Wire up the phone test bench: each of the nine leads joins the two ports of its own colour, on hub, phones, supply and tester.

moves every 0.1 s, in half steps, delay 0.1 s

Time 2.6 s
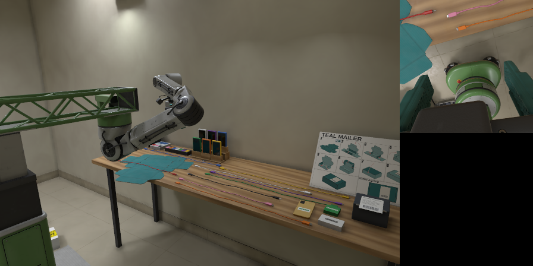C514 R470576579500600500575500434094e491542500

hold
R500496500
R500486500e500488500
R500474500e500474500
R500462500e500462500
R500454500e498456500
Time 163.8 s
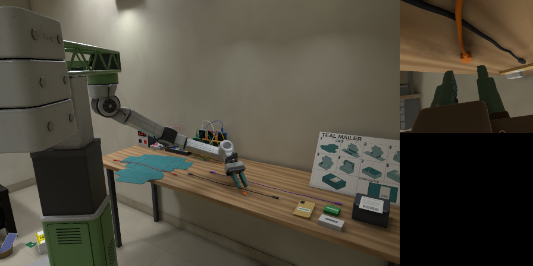C514 R553648547530564430592500539029e455594601

R513524480500504500500
R511530480
R506526491
R503516497
hold
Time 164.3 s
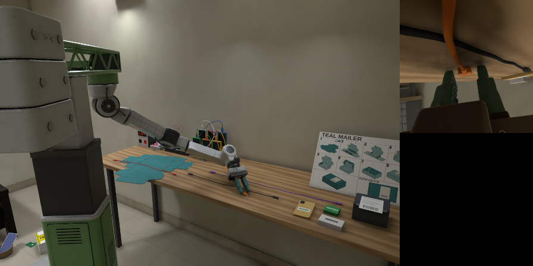C514 R555654544528564429593500537029e459594594

R500500498500500500471
hold
hold
hold
hold
hold
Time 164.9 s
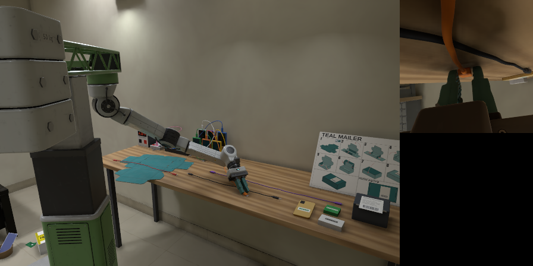C514 R555654544528564429593500537016e459594593

hold
hold
R494476507502502498500
R484452515504504499500
R465440537511506498500e471480584
R444444557519508498500
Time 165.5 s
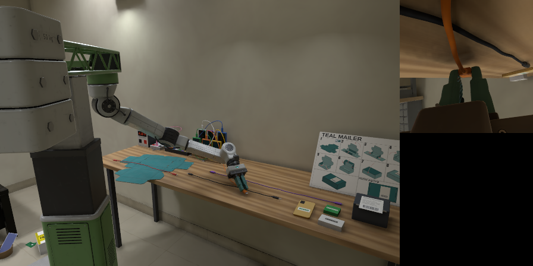C514 R554649546528565430593499536015e457593599

R431446573523510499500
R426448574523512499500
R426448574523514499500
R428450576523514499500e450454577
R429454579523512499500e447452572
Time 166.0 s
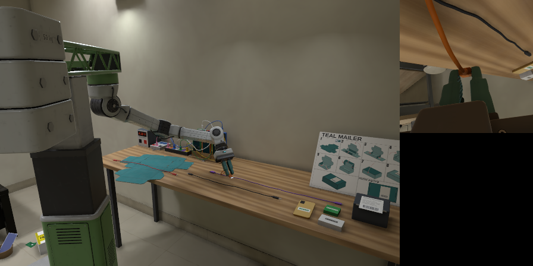C514 R537635563524577441596490527015e444586623

R429458583523512497500e444452568
R426462584523512497500
R426466586525514499500
R427472588525512499500
R429476591523512499500e432458547
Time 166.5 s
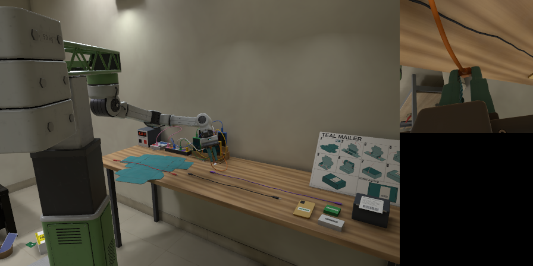C514 R517625584521588457598483514015e428574641

R428482593523512497500e429460542
R428488593523512497500e427464535
R430490593523512499500e428466529
R430490593523512499500e427466525
R430492593523512497500e422466522
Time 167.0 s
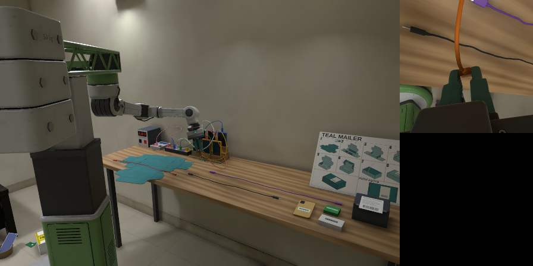C514 R498620609519595474598480499015e409564651

R430490593523512497500
R430490593523510497500
R431490591523510499500
R430490593523510499500e421470503
R431490591523512497500e420468499
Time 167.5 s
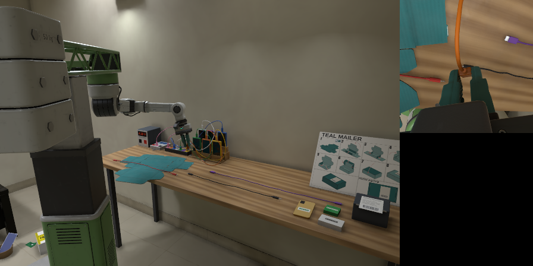C514 R479618633520598493596479485015e386557655

R430490593523512497500e419470495
R431490591523510497500e423476489
R432488594523510497500e423482485
R430490593523510497500e426484482
R434490594523512497500e427482480
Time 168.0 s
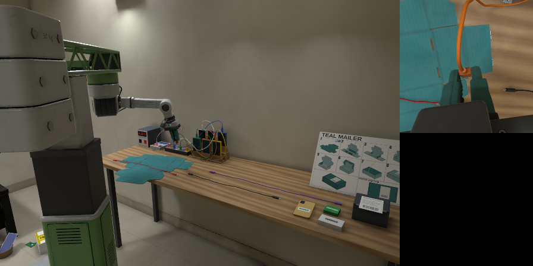C514 R461615658523597511594481471015e365550653

R438492597525512497500
R445498603525510497500
R454506605525510497500e459506483
R466512609525512497500e476510489
R476518611525512497500e489518494
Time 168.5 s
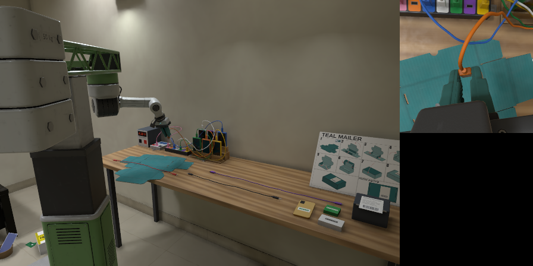C514 R445615684528592529589487457015e349549647

R488522612524512495500e504528499
R496528610524510495500e516532503
R502540603523510497500e525538506
R505554589521510496500
R509568563517508496500
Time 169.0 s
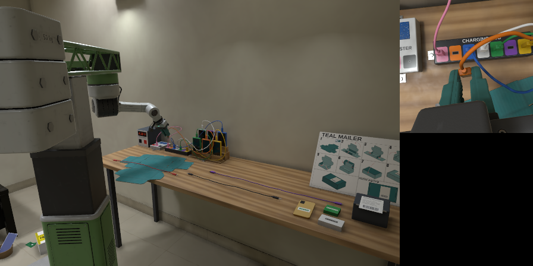C514 R441622714534583545584495446015e351556647

R512576539515506497500
R512568521511504498500e527542500
R510550510506502499500
R506526501
hold
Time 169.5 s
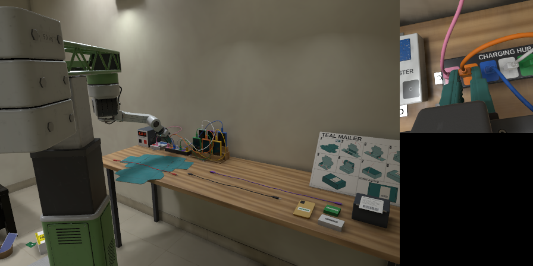C514 R443639725538577552581500441015e358568647

R500500500
hold
R502500498
R504508499
R504518499
R504522501
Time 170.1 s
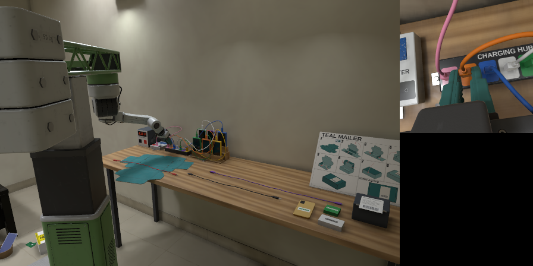C514 R443641724538577552581500441015e358569647

R502518498
R500516498
R500518498
R498522498500500500500
R498524498
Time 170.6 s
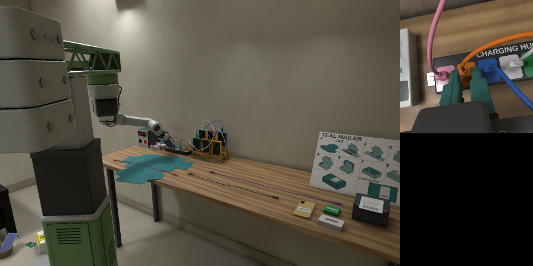C514 R444645724538576552581500441015e359572646

hold
hold
R500510498
R500504500497500503510
R500502500497500503508
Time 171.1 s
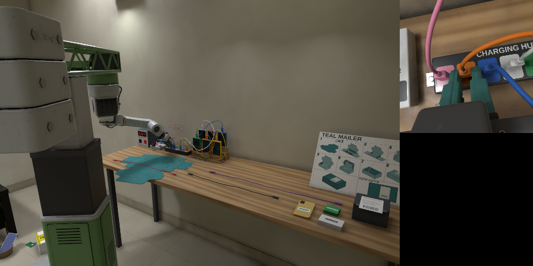C514 R444646725539575553581500441015e359573646

hold
hold
hold
hold
hold
hold
